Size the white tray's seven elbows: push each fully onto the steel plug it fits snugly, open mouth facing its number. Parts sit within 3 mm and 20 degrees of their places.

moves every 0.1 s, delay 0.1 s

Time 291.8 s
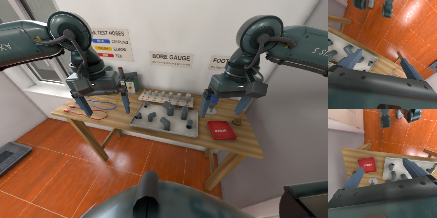C541 R545564312500600500401500490110e613523285 L455562313500600500400500490110e388519278

hold
B501501499
B503504498
B506508495
B509512493
B512516490
B514519488
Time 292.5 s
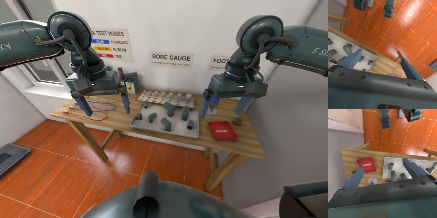C541 R545564312500600500401500490110e613523286 L455562313500600500400500490110e388519278

B516522486
B519526485
B522529482
B524531481
B525533479
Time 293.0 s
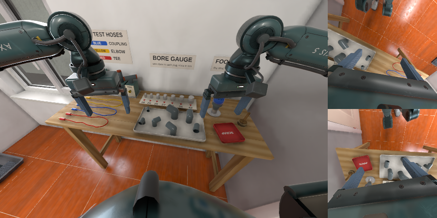C541 R545564312500600500401500490110e613523285 L455562313500600500400500490110e388519278

B526535479
B528536477
B529537477
B529538476
B530539476
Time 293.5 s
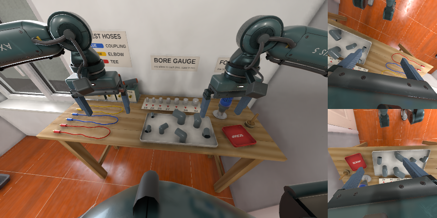C541 R545564312500600500401500490110e613523285 L455562313500600499400500490110e388519278

B529539476
B529539476
B528537477
B527535478
B526534479
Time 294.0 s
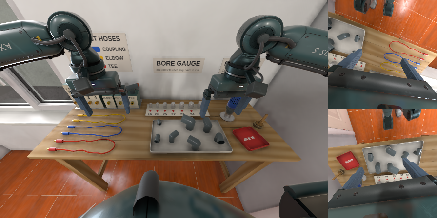C541 R545564312500600500401500490110e613523285 L455563313500600499400500490110e388519278

B525532480
B523530481
B520527483
B518524485
B516521487
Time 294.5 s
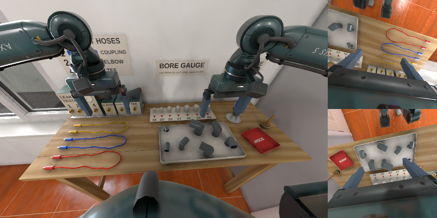C541 R545564312500600500401500490110e613523285 L455563313500600499400500490110e388519278

B513518489
B510514492
B507510494
B505506496
hold
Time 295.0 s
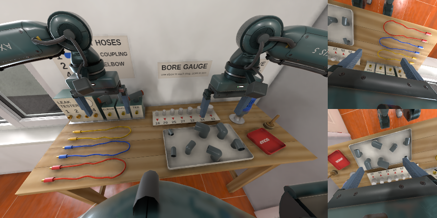C541 R545564312500600500401500490110e613523285 L455563313500600499400500490110e388519278

hold
hold
hold
hold
R501509506500509500460 L494500499
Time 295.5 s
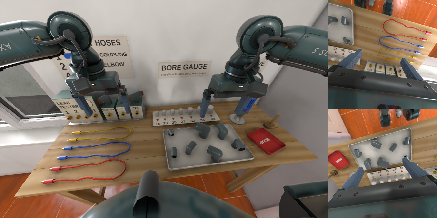C541 R545564312500600500401500490110e613523285 L455562313500600500400500490110e388519278

R503519512500519500460 L488500498
R504523515500532500460 L481500498
R503524515500543500460 L477500498
R503524515500549500466e499503502 L479500497
R503525515500551500500 L484501498
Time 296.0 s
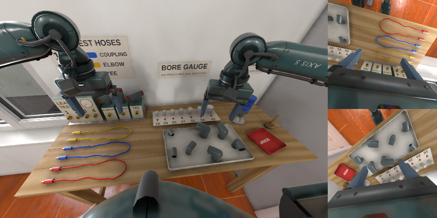C541 R546573318500600500406500533082e613526286 L447562312500600500400500490110e383521274

R504523515501551500500 L492500499
R504525515501552500500 L497500500
R504525516500551500500
R503525515500550500500
R503524514501550500500e497503504
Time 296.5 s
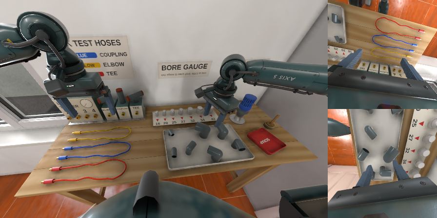C541 R548587326500600500471500596057e612529288 L443562311500600500400500490110e381522271

R503524513501547500500
R503523512500537500500
R502522509500524500500
R501513505500512500500
R500504501
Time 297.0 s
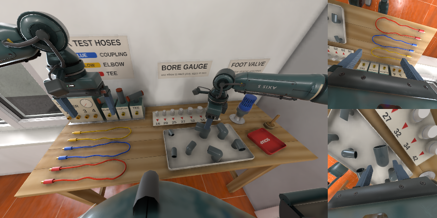C541 R550599332500600500542500591057e610533291 L443562311500600500400500490110e381522271

R500500500
hold
R500501500
R500506498
R500511497500499500500
R501515498
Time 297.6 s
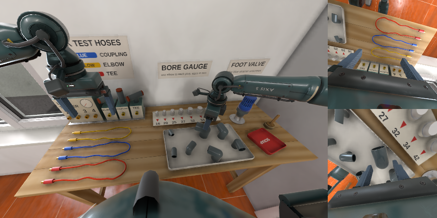C541 R549601333500600500545500589057e610534291 L443562311500600500400500490110e381522271

R500518500
R500519500
R500517500
R500513500
R500509501
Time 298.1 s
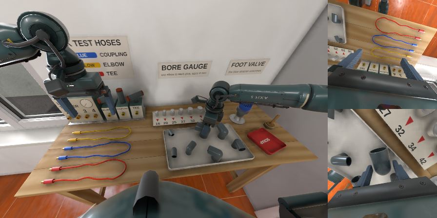C541 R550610332500600499544501590057e610537292 L443562311500600500400500490110e381522271

R500505500
hold
hold
R500500500500500500475
hold
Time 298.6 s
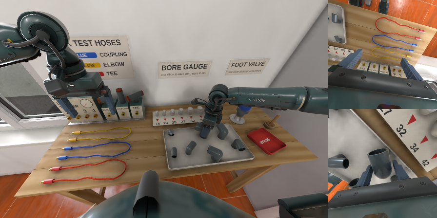C541 R550613332500600499544500590057e610538292 L443562311500600500400500490110e381522271

hold
hold
hold
hold
R502487503500493500500
R504475507500484500500
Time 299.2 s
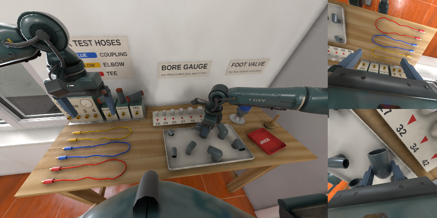C541 R550613332500600500544500590046e610538292 L443562311500600500400500490110e381522271

R507470514500470500500
R510473520500457500500e499489500
R514479527500450500500e497491502
R517483532501447500500e495493504
R518489533500447500500
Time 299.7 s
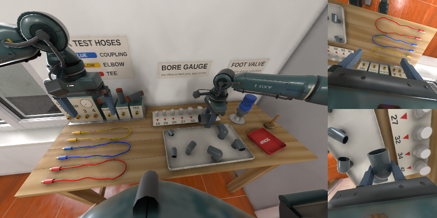C541 R554600341500600500486500599046e610533292 L443562311500600500400500490110e381522271

R517492534500447500500
R517494534501447500500
R517495534501447500500
R518496534501448499500
R516498534501451499500
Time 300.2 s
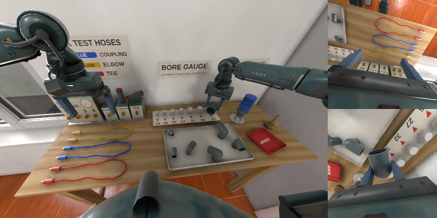C541 R564596359500600500411500545046e605534297 L443562311500600500400500490110e381522271

R513501532501463500500
R510505526501477500500
R505504515501489500500
hold
hold
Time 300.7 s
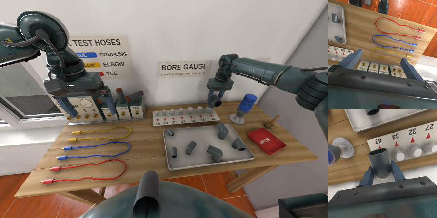C541 R570597373500600500401500490046e596536303 L443562311500600500400500490110e381522271

R500499500
R500500501
R500503502500500499500
R501507503
R501507503
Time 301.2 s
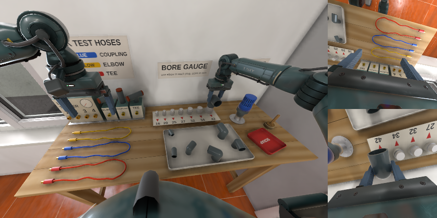C541 R570597374500600501401500489046e596536303 L443562311500600500400500490110e381522271

R500505501
R499506500
R500509500
R500513500
R500516501e498502501
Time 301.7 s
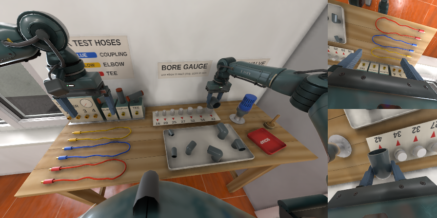C541 R570601374501600500401501489046e595538304 L443562311500600500400500490110e381522271

R500523501e498506502
R501528501
R501533501
R501535501
R501531501
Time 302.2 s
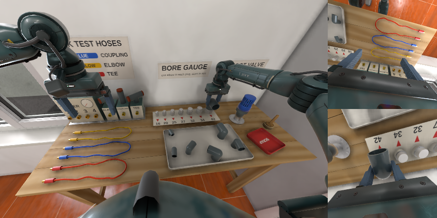C541 R570604375501600501401501489046e595539306 L443562312500600500400500490110e381522272

R501526501
hold
hold
R501514501
R501505501
R501501501
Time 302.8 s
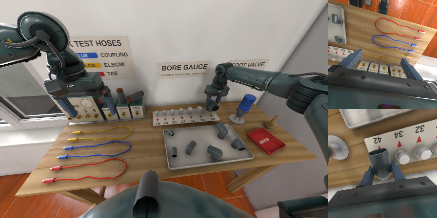C541 R570606375501600501401501490046e595540305 L443562312500600500400500490110e381522272

R501498501
hold
hold
R500500500500500500500
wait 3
R500500500500500500511
hold
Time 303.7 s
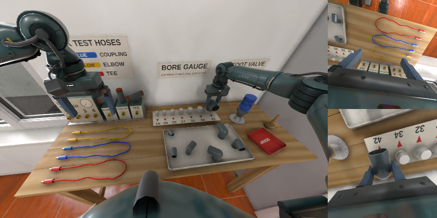C541 R570606374501600501401501489046e595539304 L443562311500600500400500490110e381522271

hold
hold
R500495500500503500500
R501482499499511500500
R501471497499524500500
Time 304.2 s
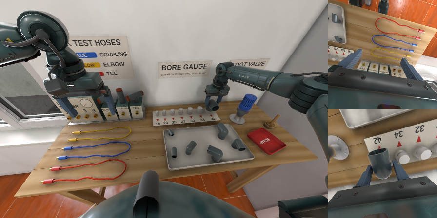C541 R570605374501600501400501491057e595539304 L443562311500600499400500490110e381522271

R501468493500539500500
R501473487500549500500
R502479480500554500500
R502487474500555500493
R502494471500556501500
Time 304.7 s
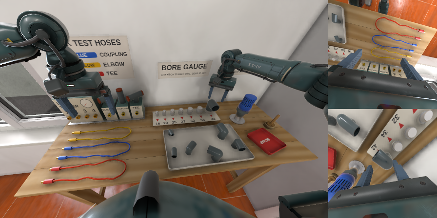C541 R571591369501600500419501559057e600532300 L443562311500600499400500490110e381522271

R502501469499556501500e521496481
R502505469499556501500e519497482
R502507469499556500500e518500482
R502508470500557500500e518502481
R502509471500556500500e516503482
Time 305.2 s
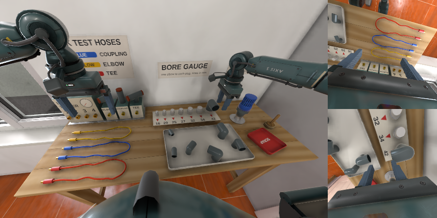C541 R572591352500600499508501600050e611531290 L443562311500600499400500490110e381522271

R502510470500556500500e517504479
R502511470500556500500e516505479
R502513471500555500500e514507481
R502515474500549501500e512505482
R502520479500535501500e509505486
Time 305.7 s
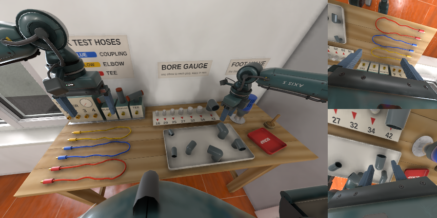C541 R572596337500600500588500547050e620533279 L443562311500600500400500490110e381522271

R501518486499520500500e505507493
R500511493499509500500e502503497
Re500502500
hold
hold
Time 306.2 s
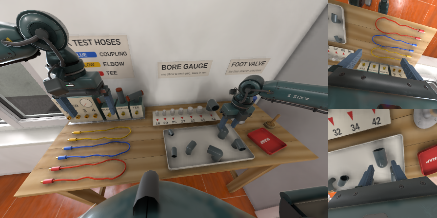C541 R573603330499600500599501513050e622535275 L443562311500600499400500490110e381522271

hold
R499509500
R499518500
R500523500
R500522500
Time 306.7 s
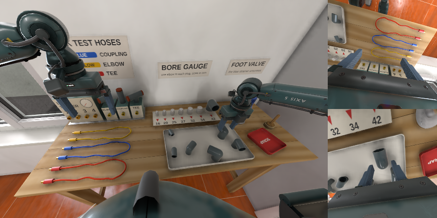C541 R573606330499600500599501513050e622537276 L443562311500600500400500490110e381522271

R500517500
R500511500
R500505500
hold
hold
